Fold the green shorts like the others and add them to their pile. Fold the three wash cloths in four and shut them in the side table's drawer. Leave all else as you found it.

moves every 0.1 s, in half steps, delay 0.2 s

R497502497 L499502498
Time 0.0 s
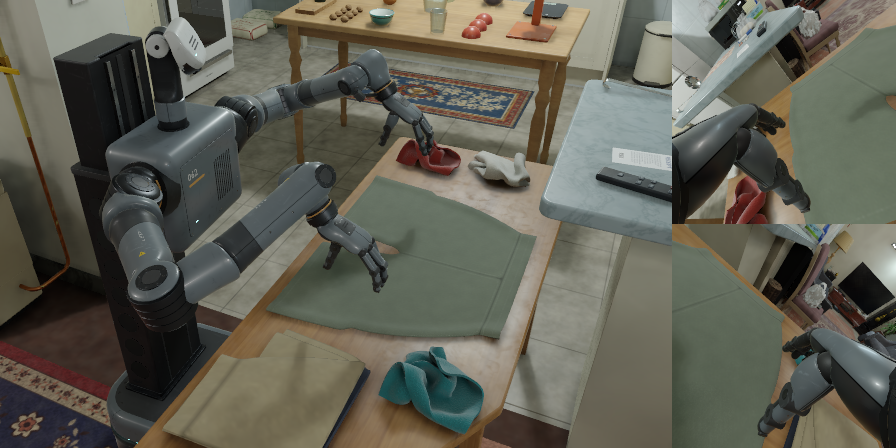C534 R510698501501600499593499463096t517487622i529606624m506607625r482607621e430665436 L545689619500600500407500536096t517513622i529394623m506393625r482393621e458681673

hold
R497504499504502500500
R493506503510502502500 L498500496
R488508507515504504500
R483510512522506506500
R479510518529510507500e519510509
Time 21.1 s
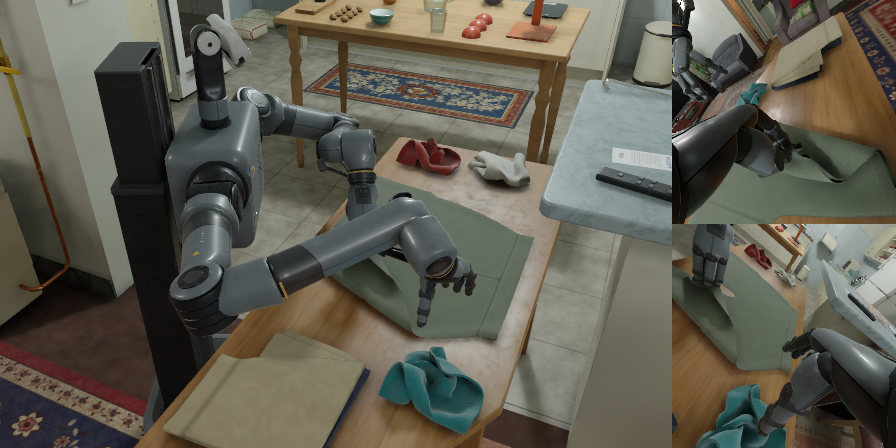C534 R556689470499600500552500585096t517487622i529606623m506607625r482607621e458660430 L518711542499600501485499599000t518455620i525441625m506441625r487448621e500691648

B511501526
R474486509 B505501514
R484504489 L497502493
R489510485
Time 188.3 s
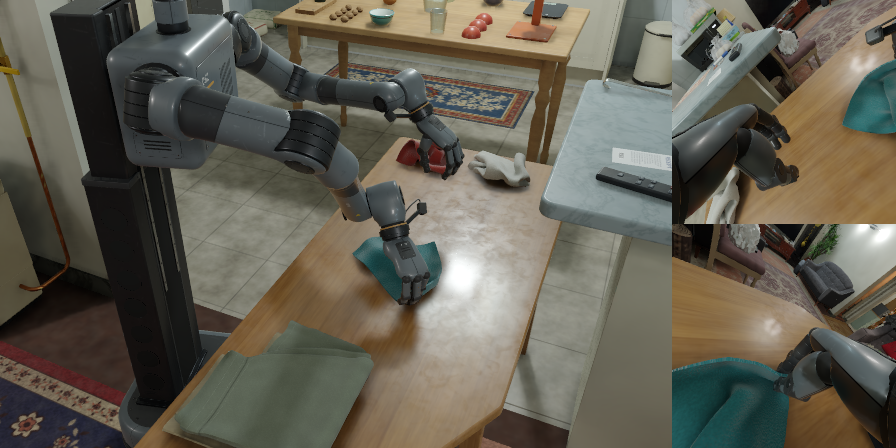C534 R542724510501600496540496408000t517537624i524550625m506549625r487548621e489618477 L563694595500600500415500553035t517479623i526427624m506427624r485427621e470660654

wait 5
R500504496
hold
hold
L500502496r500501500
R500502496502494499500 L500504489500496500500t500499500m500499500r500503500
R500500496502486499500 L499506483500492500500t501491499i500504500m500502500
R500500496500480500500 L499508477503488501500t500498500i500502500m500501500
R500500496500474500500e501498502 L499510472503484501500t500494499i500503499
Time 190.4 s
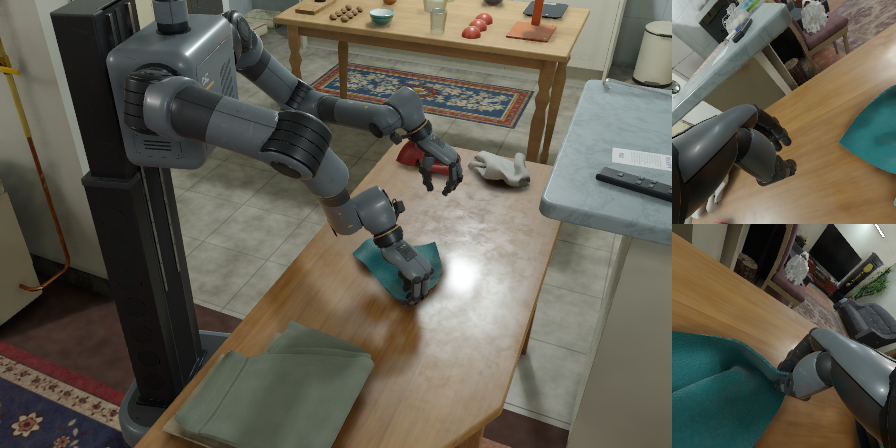C534 R543722509501600499577498436000t516538624i524550625m506549625r487548621e485614466 L563700582497600501403497526025t517473623i525432625m506430624r485430621e473667641

R500500496502468499500 L492528458499480503500
R500500496503470501500 L492530458501482502500
R498500496503474501500 L492534458501482502500
R498500496502480499500 L492534456501480502500
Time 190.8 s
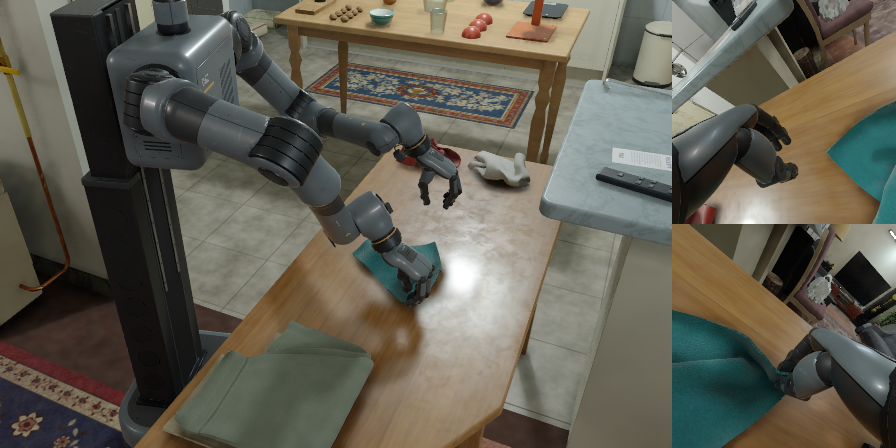C534 R543722509501600499590499457000t516538624i524550625m506549625r487548621e481614460 L561705573495600500401495510029t517476624i526430625m506430625r485430621e474671632

R498502496500484500500 L492534458499482503500
R500502496500486500500 L492532462501484502500
R500502496502488499500e505506507 L493526470501488502500
R498502496502490499500 L494520476501492502500
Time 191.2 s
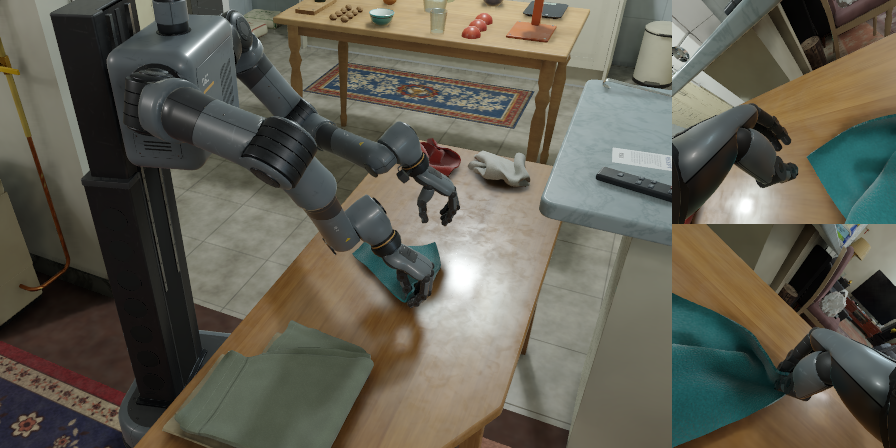C534 R542721509500600500596500473000t516539624i524550625m506549624r487548621e479613457 L559712564493600500400493497029t517476624i526430625m506430625r485430621e474674623

Re510504513 L495512485500494500500
hold
hold
hold
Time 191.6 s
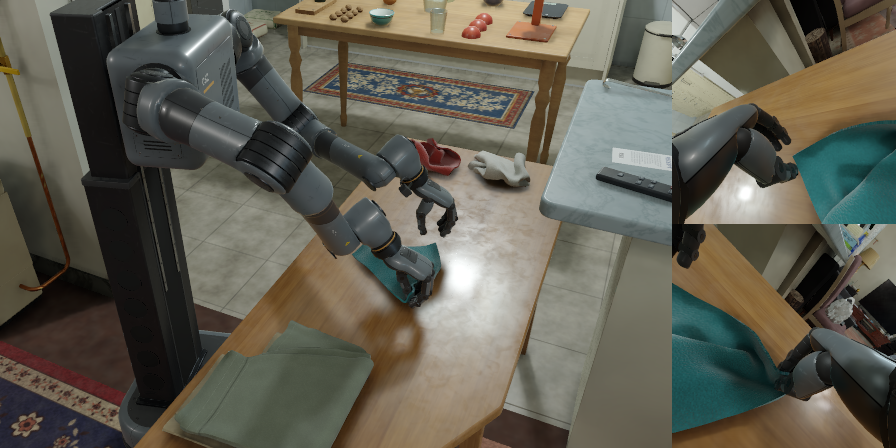C534 R543721508501600500598499479000t516539624i524550625m506549624r487548621e477614455 L558715560493600500401493489029t517476624i526430625m506430625r485430621e475674618

hold
L501510497
L500518496500498500500
L500526496
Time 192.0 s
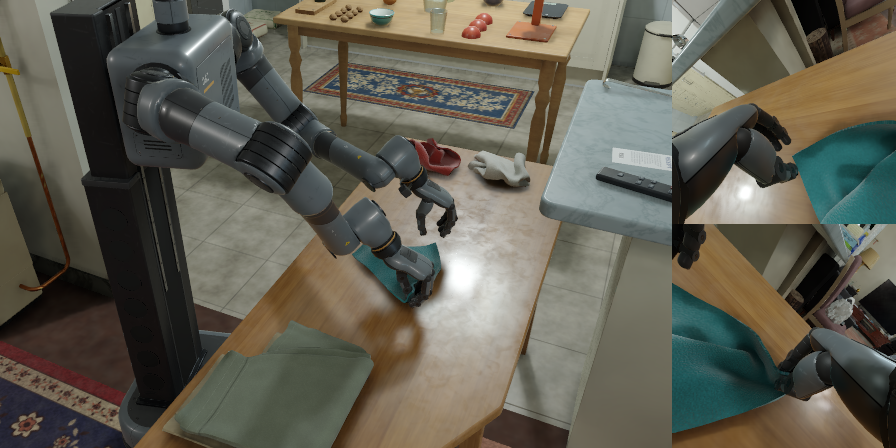C534 R543721509501600500598499479000t516539624i524550625m506549624r487548621e477614455 L558716560493600500401493489029t517476624i526430625m506430625r485430621e474674618

L502528495499496498500
L502528495499496498500e493502518
L502528495499496498500
L503526497
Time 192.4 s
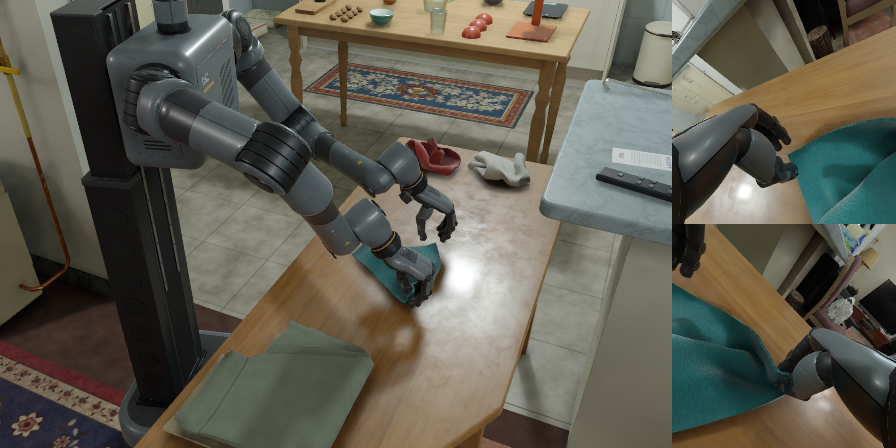C534 R543721509501600500598499479000t516539624i524550625m506549624r487548621e477614455 L559720559493600499401493487029t517476624i526430625m506430625r485430621e474675617

L500522496500498500500
L498514496500498500500
hold
hold
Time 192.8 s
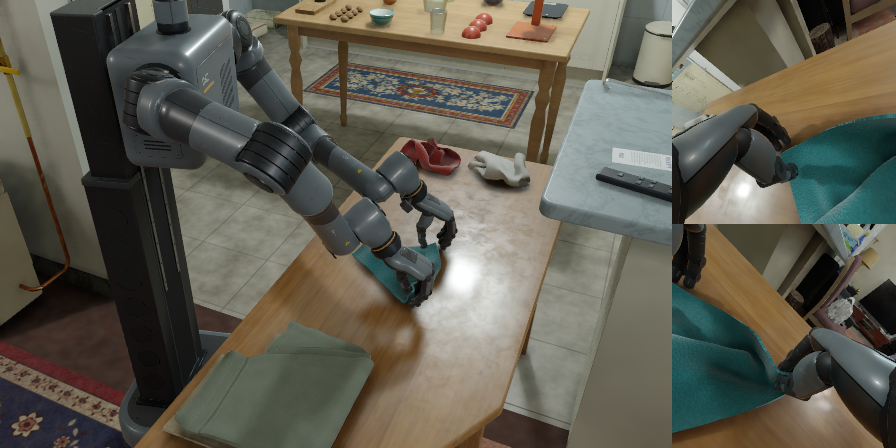C534 R543721509501600500598499479000t516539624i524550625m506549624r487548621e477614455 L559725559494600499401494485029t517476624i526430625m506430625r485430621e473675616

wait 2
L501504497
L501506497
L499508498
L499508498
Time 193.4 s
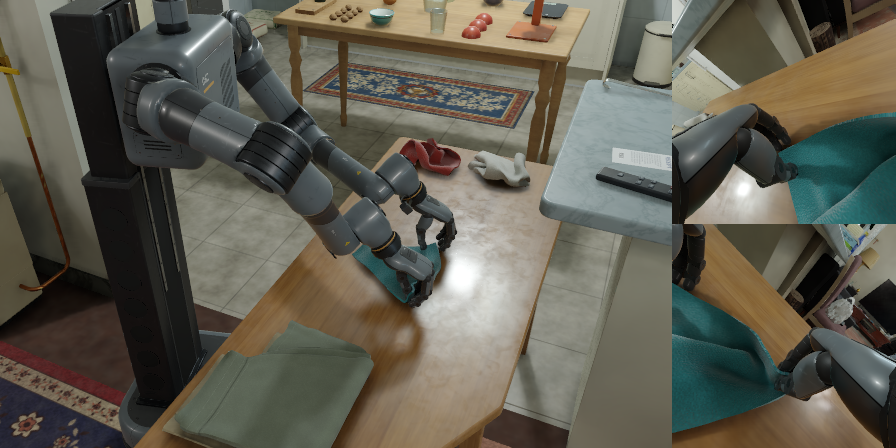C534 R543721508501600500598499479000t516539624i524550625m506549624r487548621e477614455 L559725559494600499401494485029t517476624i526430625m506430625r485430621e473675616

L499508498
L501508497
hold
L499508498i500499500
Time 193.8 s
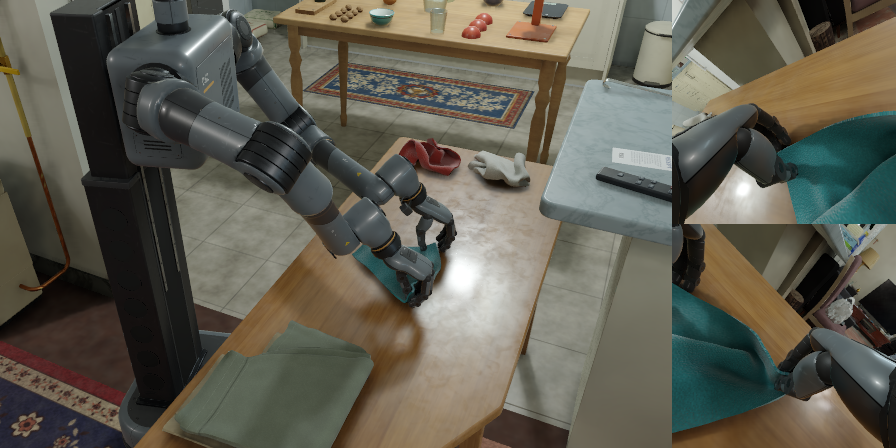C534 R542721508501600500598499479000t516539624i524550625m506549624r487548621e477614455 L559726559494600499401494485029t517476624i526431625m506430625r485430621e473675616

hold
Lt500500499
hold
Li500499500
Lt501500500
hold
Li500499500r500504500
L497508497t501492499i500504499m500502499r501506500
L495508498t501484497i499509498m500505499
L494508496501500502500t502474492i499515496m500508498
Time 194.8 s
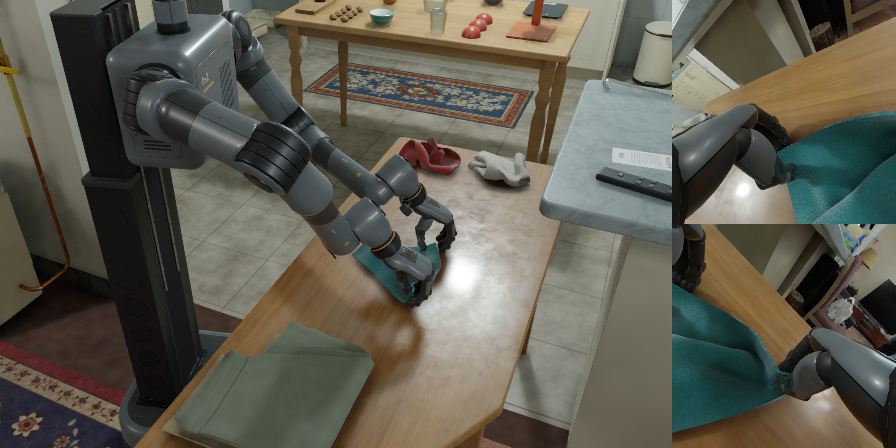C534 R542721509501600500598499479000t516539624i524550625m506549624r487548621e477614455 L559726559495600499401495485029t517476623i526431624m506430624r486433621e473676616

L495506498t502476491i499514496m500508498r500502500
L495504498502500504500t503479491i499513496m500509498r500503500
L497504497r500504500
L497506497499500503500t503484493i499513496m500506498r500504500
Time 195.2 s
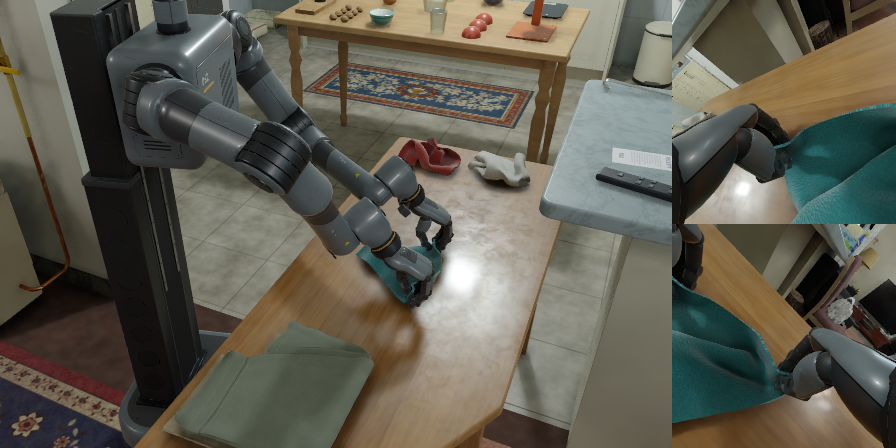C534 R542721508501600500598499479000t516539624i524550625m506549624r487548621e477614455 L558727559494600499401494485002t518458619i525440622m506438622r486436621e473676616

L495506498499500503500t503483492i499515495m500506498r500504500
L494506496500500504500r500503500
L494508496501500506500t503482492i499516494m500506498r500503500
L495508498501500506500t503481492i499517494m500506498
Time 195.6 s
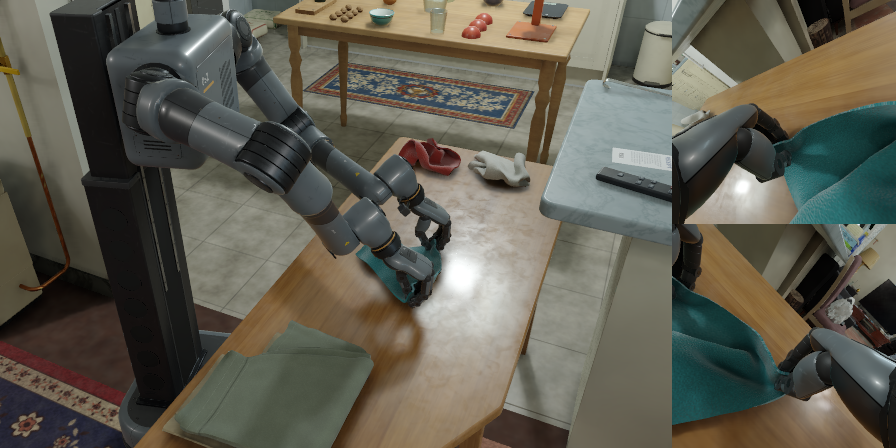C534 R542721508501600500598499479000t516539624i524550625m506549624r487548621e477614455 L557727558492600499402491485000t518457619i525440623m506441622r486441621e472676616

L495508498500500504500r500502500
Lt503481491m500507498r500502500
Lt503480490i498519493m500508497r500502500
Lr500502500
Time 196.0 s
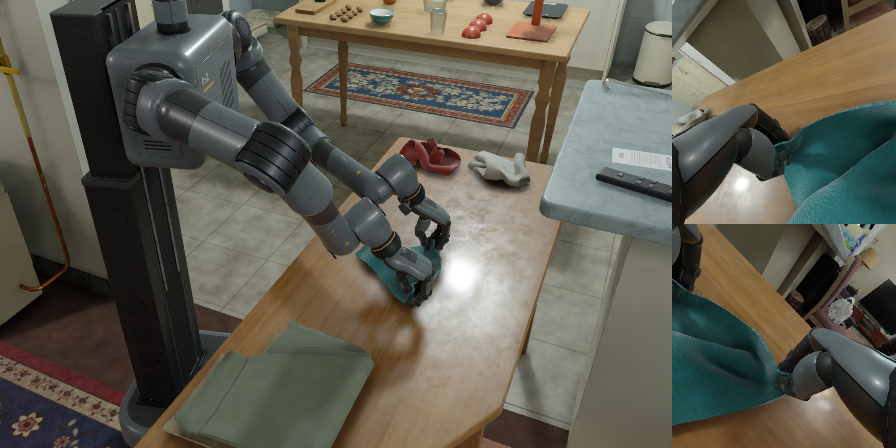C534 R542721508501600500598499479000t516539624i524550625m506549624r487548621e477614455 L556726558489599498402489485000t518457620i525439624m506442623r487444621e473676615

Lt503479490
Li498519493m500508497
Lr500501500
hold
Lt503478489i498520492r500501500
L497510499m500508496r500501500
hold
R502504499e507514510
Re495538498
Re485554491
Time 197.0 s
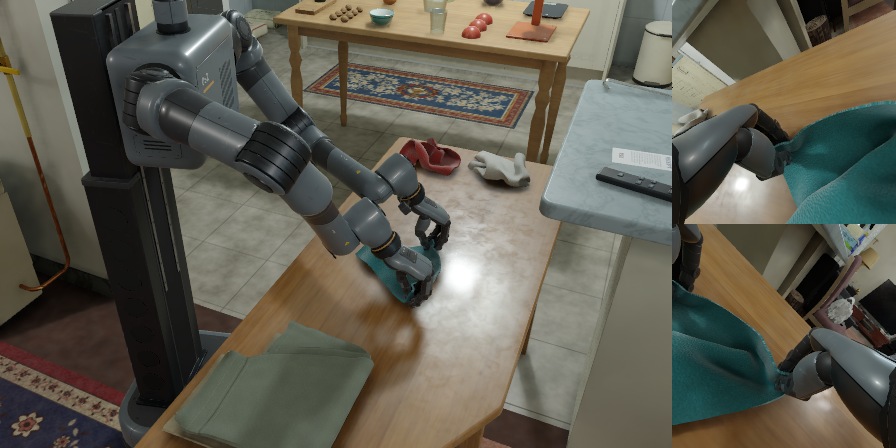C534 R543721509501600500598499479000t516539624i524550625m506549624r487548621e477614455 L556726558489599498402489485000t517457620i525440625m506443624r487447621e473676616

R499502498e481558491
R500502500e477560493
Re478564499
Re477566503
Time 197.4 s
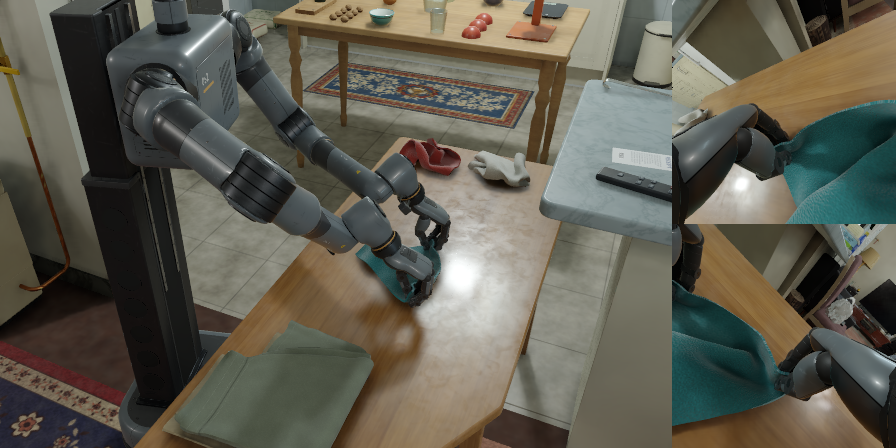C534 R543721509501600500598499479000t516539624i524550625m506549624r487548621e471623450 L556726558489599498402489485000t517457620i525440625m506443624r487447621e473676616

R502504499e477566508
Re478568514
R500504500500498500500e476570519
R500502500e477566523 L497508499
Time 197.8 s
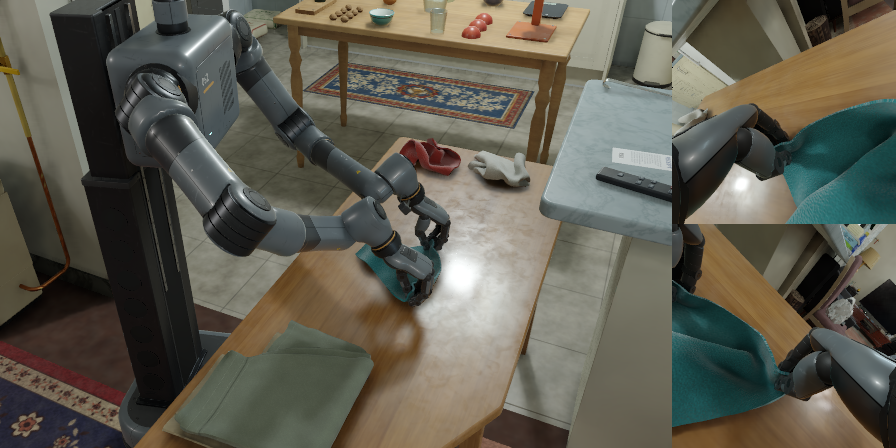C534 R543721509501600500598499479000t516539624i524550625m506549624r487548621e461640447 L556726558489599498402489485000t517457620i525440625m506443624r487447621e473676616

R497496497501502502500e491540519 L496498500501504502500
R493486499501504502500 L494486501501508502500
R489476500501504502500 L493470503500514500500
R486470502502506504500 L489460505500518500500i498520492
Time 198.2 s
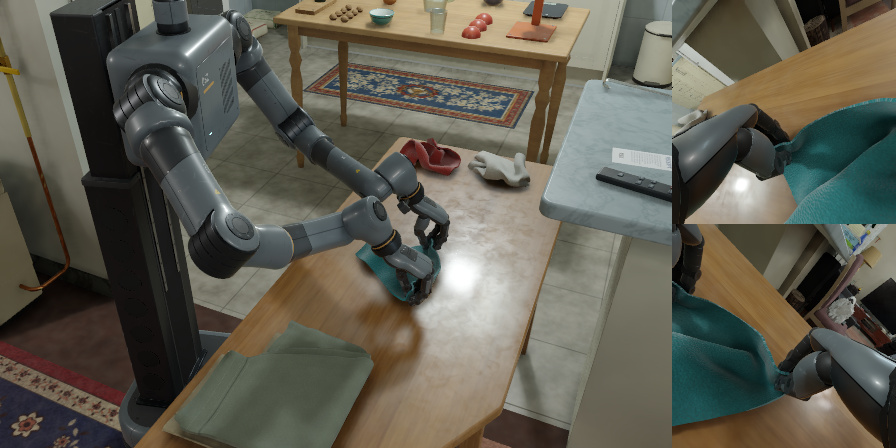C534 R542720508499600500598501479000t516539624i524550625m506549624r487548621e455648447 L555725558489599499402489487000t517457620i525440625m506443624r487447621e473676616

R484462503502508504500 L485452506500520500500
R481458502501508506500 L485448506502522499500t504478489
R481456502501508506500 L483446505502524499500m500509496
R479456503501508506500 L483446505500524500500t504477489r500501500
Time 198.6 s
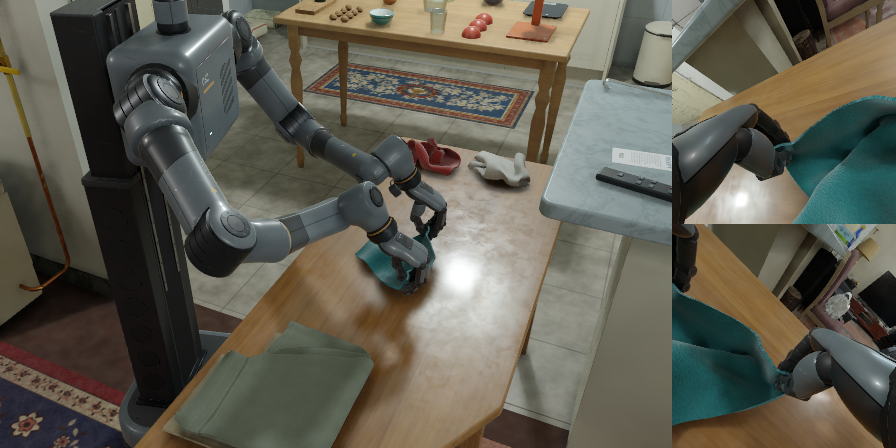C534 R539712509497600501596503474000t516539624i524550625m506549624r487548621e454646445 L553716560489599500401489500000t516457620i525441625m506443624r487447621e472675621

R479454503501508506500e526486510 L482448508500522500500
R477454503501508506500e528484510 L481448506500522500500i498520491
R477452503 L481448506501516502500i498521491
R478450505502502504500 L481448506501510502500
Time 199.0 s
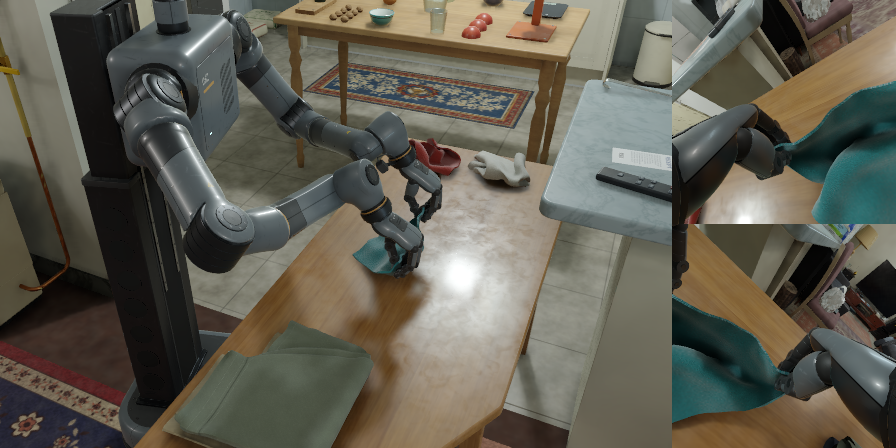C534 R534701511493600502595507468000t516539624i524551625m506549625r487548621e454642443 L549704562490600502402490517000t516456620i525440625m506443624r487448621e472674627

R476450506502500504500 L478448505501506502500
R476448506502498504500 L476448506502504504500e497488532
R475448507 L477448508e497488532
R474450505 L477450508502502504500
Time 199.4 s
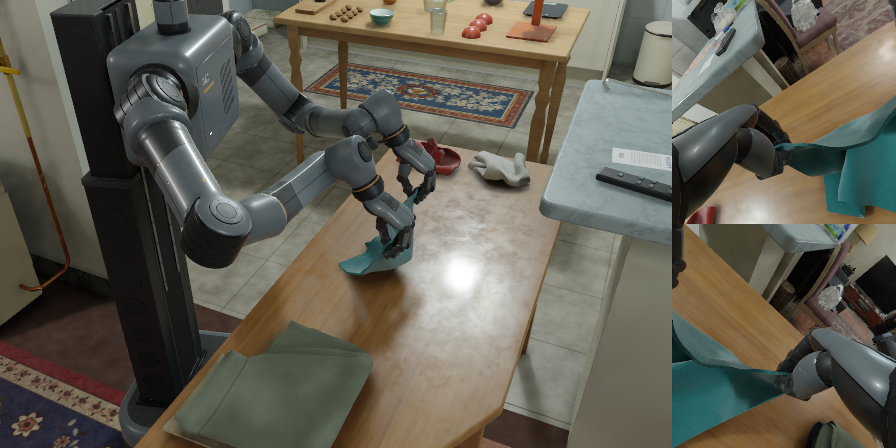C534 R529690513491600503594509467000t516539624i524551625m506549625r487548621e454638441 L544692563490599503404490525000t516456620i525441625m506443624r487448621e473672631

R474450505502500504500 L476450506
R474450505 L475448507501504502500
R472450506502498504500 L473450508501504502500
R470452507 L473450508502502504500
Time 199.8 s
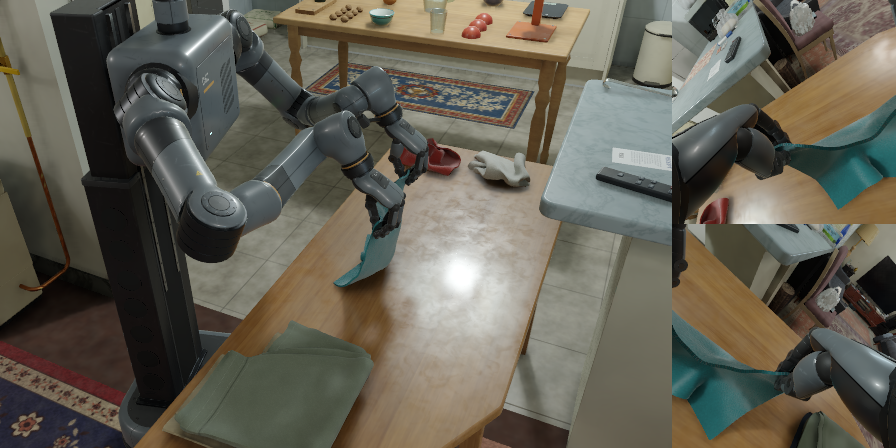C534 R523678514490599503594511468000t516539624i524551625m506549625r487548621e453634439 L539680566488599504404488526000t516456620i525441625m506443624r487448621e475670632

R470452507501498502500e542484521 L473450508502502504500
R472452506 L473452508
R474456505502500504500 L475456507502502504500
R476460506502500504500 L476460506500502504500
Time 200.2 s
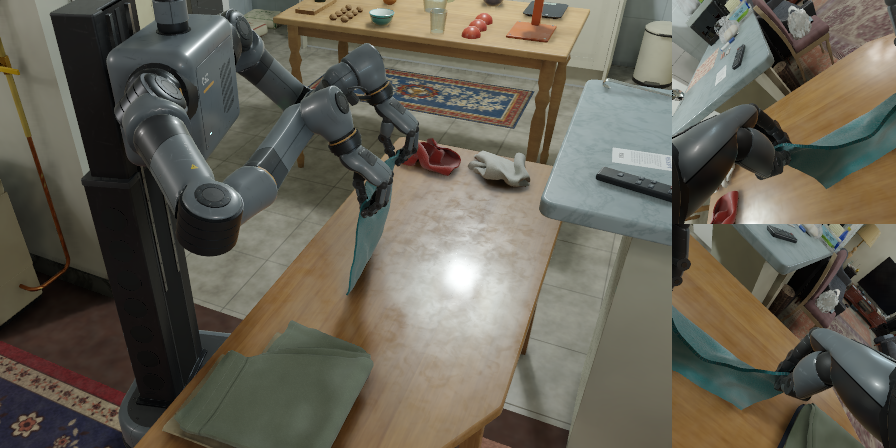C534 R517667517489599503594512469000t516539624i524551625m506549625r487548621e453630438 L533669568487599504405487528000t516456620i525441625m506443624r487448621e478668632

R480470504e548516534 L480468504e492494527
R486478502501498502500e545534539 L484478503501502502500e493490534
R493490499e544530535 L491488500
hold
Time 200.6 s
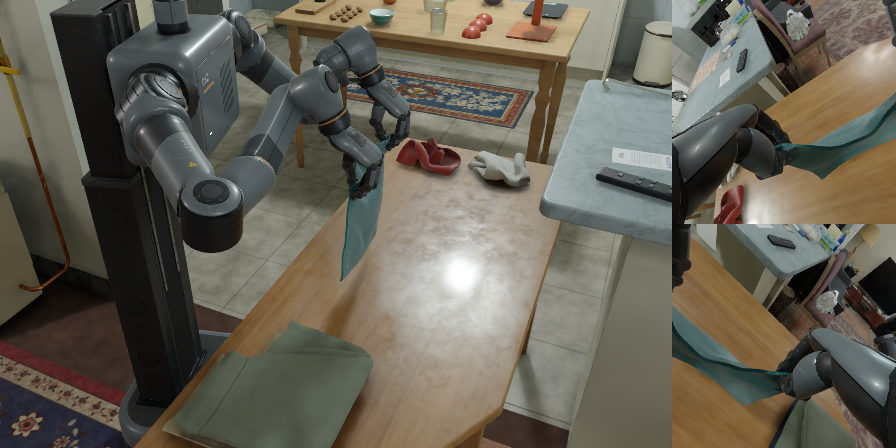C534 R511658519487599504594513470000t516539624i524551625m506549625r487548621e454630438 L528660570486599504406485529000t516456620i525441625m506443624r487448621e481666633

hold
hold
hold
hold
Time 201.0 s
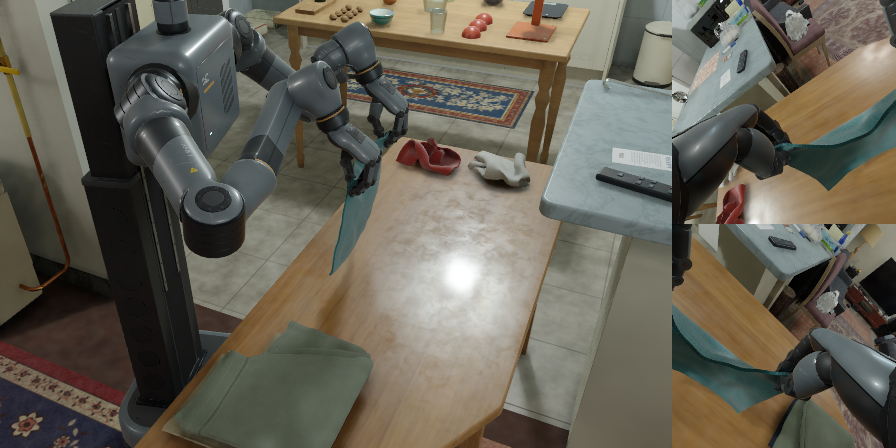C534 R511658519487599503594514470000t516539624i524551625m506549625r487548621e454631439 L528659570486599505406485530000t516456620i525441625m506443624r487448621e481665633

hold
R499502494
hold
hold
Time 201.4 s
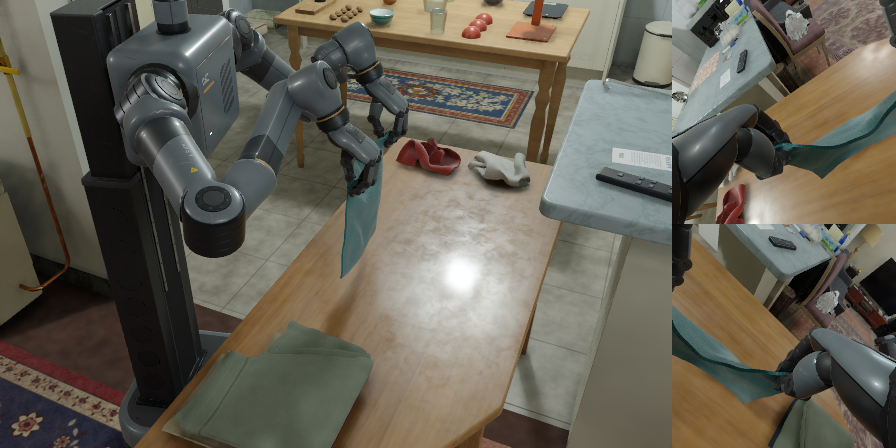C534 R511658519487599503594514470000t516539624i524551625m506549625r487548621e455631439 L528659570485599505406485530000t516456620i525441625m506443624r487448621e481665633

hold
hold
hold
hold
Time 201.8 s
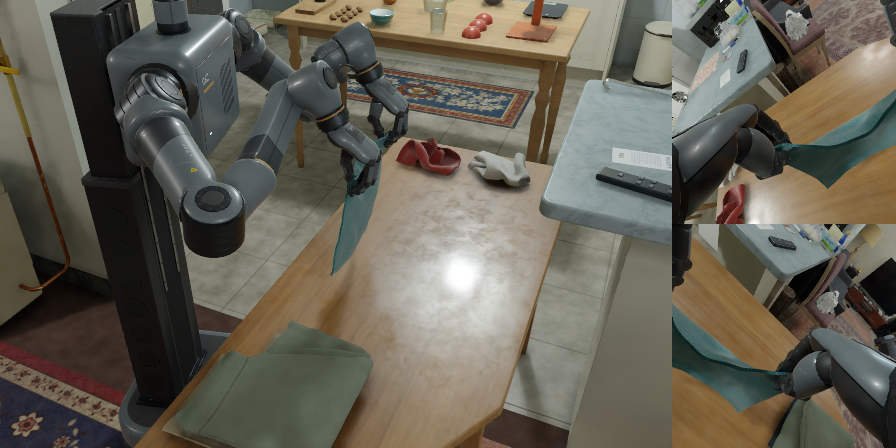C534 R511658519487599503594514470000t516539624i524551625m506549625r487548621e454631439 L528659570485599505406485530000t516456620i525441625m506443624r487448621e481665633

hold
hold
hold
hold
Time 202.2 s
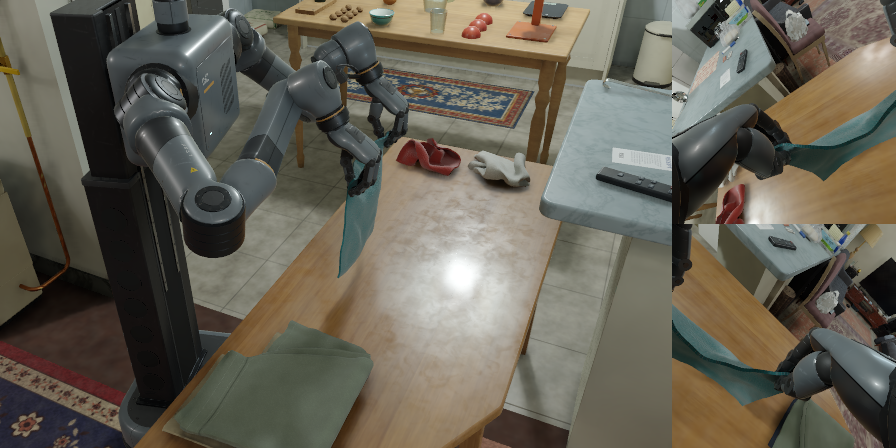C534 R511658519487599503594514470000t516539624i524551625m506549625r487548621e454631439 L528659570485599505406485530000t516456620i525441625m506443624r487448621e481665633

hold
hold
hold
hold
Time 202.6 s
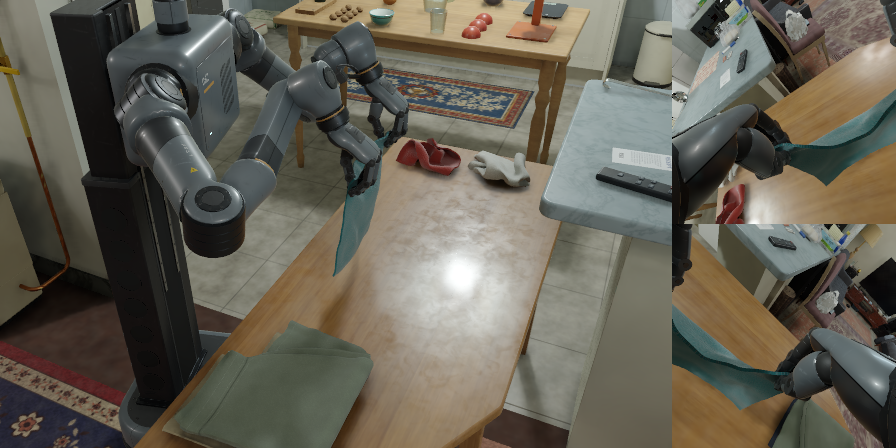C534 R511658519487599503594514470000t516539624i524551625m506549625r487548621e454631439 L528659570485599505406485530000t516456620i525441625m506443624r487448621e481665633

hold
hold
hold
hold
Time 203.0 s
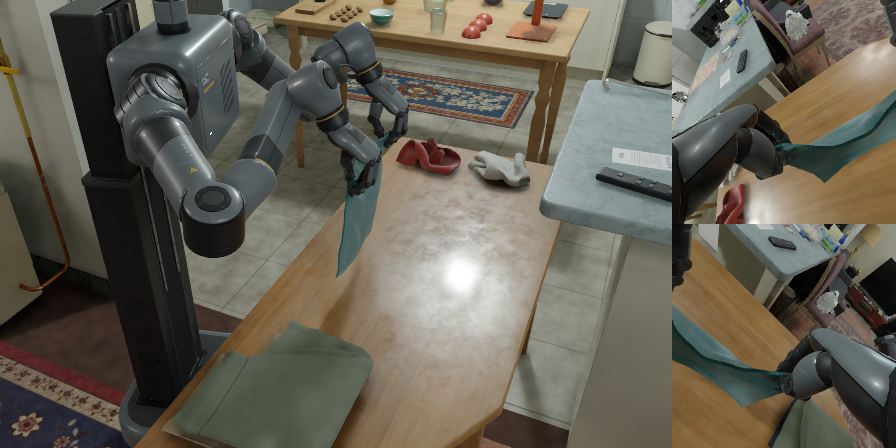C534 R511658519487599503594514470000t516539624i524551625m506549625r487548621e454631439 L528659570485599505406485530000t516456620i525441625m506443624r487448621e481665633

hold
hold
hold
hold
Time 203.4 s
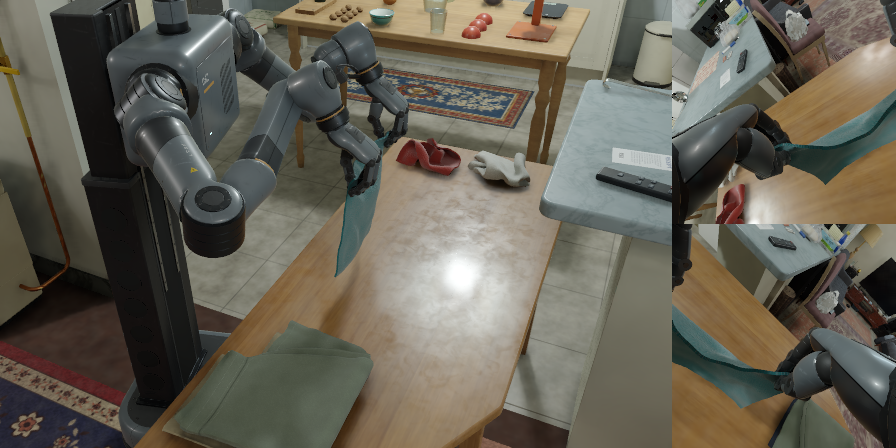C534 R511658519487599503594514470000t516539624i524551625m506549625r487548621e454631439 L528659570485599505406485530000t516456620i525441625m506443624r487448621e481665633

R505508491 L507506495e482500530
R511514486503500501500 L515512494e486494537
R518520481503502503500 L524516494e488488542
R523524477 L527518492501500502500e487492536
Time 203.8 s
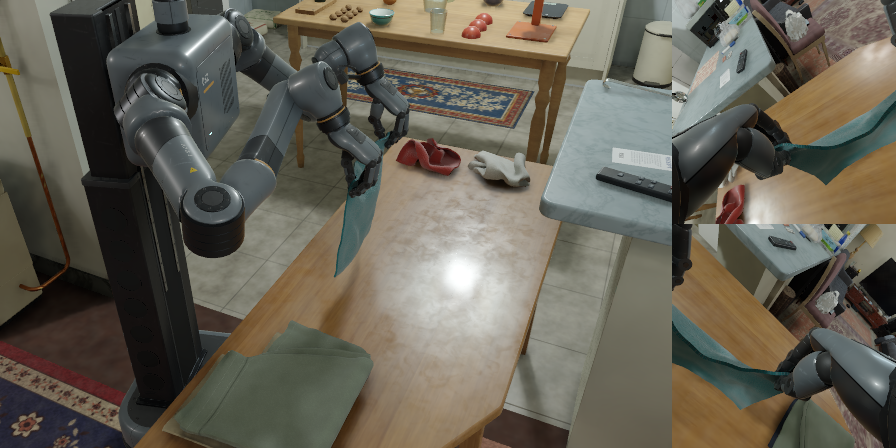C534 R512658519487599504594514470000t516539624i524551625m506549625r487548621e454631439 L529660570485599505406485530000t516456620i525441625m506443624r487448621e482665633

R525526476 L532522493
R528528475502500504500 L534526492499500503500
R529530476 L535528489
R530530478503500501500 L535528489
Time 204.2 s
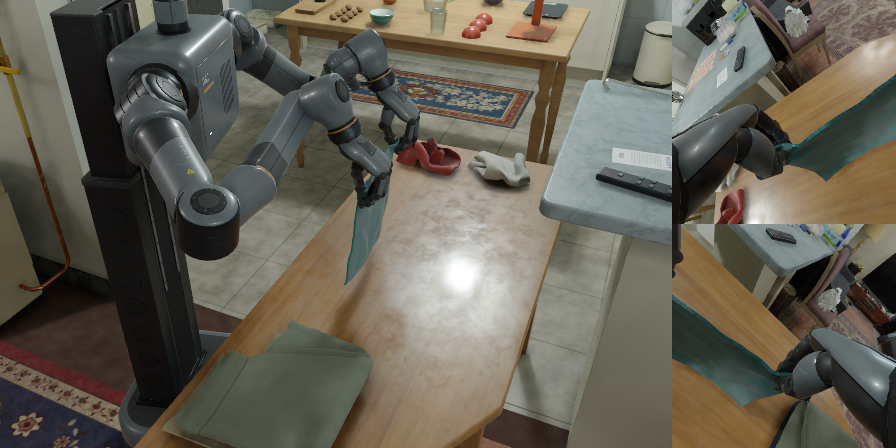C534 R518664514484599505594516470000t516539624i524551625m506549625r487548621e452632438 L536665569484599505406483530000t516456620i525441625m506443624r487448621e483662635

R530530478503500501500 L535528489501500502500t505477489
R530530478502502504500 L533528490
R528530479 L535528489501500502500r500501500
R529530481501500502500 L535528491m500510496
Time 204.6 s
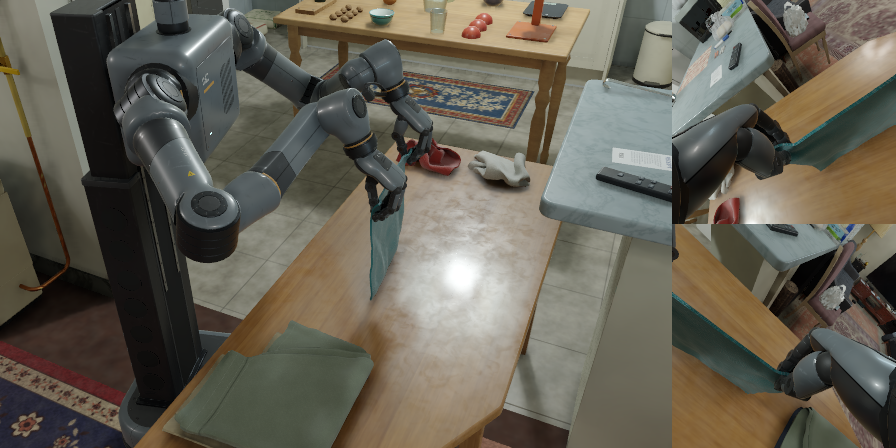C534 R524669511483598506594518470000t516539624i524551625m506549625r487548621e453634439 L543670567483598505406482530000t516456620i525441625m506443624r487448621e485662633

R529530481501500502500 L534528492501500502500
R531530480501500502500 L533528490501500502500i498521491
R529530481501500502500 L533530490503500501500t505477488
R529532481502500504500 L534530492503498501500
